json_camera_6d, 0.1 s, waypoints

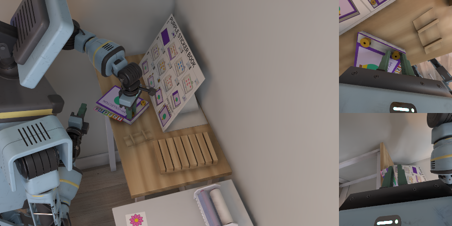R -342 -19 1723, 15 -74 65, 13 -64 -76, 12. L -154 -3 1749, -4 67 74, -36 68 -64, 29. Base. Camera 2154, 4 -68 -73
{"right": {"position": [-0.342, -0.019, 1.723], "rotation": [-0.980, -0.201, 0.004, 0.128, -0.642, -0.756], "gripper": 0.012}, "left": {"position": [-0.154, -0.003, 1.749], "rotation": [0.931, 0.292, -0.218, -0.362, 0.680, -0.638], "gripper": 0.029}, "base": [0.000, 0.000, 0.000]}

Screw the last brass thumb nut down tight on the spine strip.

{"right": {"position": [-0.342, -0.019, 1.723], "rotation": [-0.979, -0.204, 0.005, 0.131, -0.648, -0.750], "gripper": 0.012}, "left": {"position": [-0.153, -0.003, 1.749], "rotation": [0.993, 0.110, -0.044, -0.111, 0.732, -0.672], "gripper": 0.030}, "base": [0.000, 0.000, 0.000]}
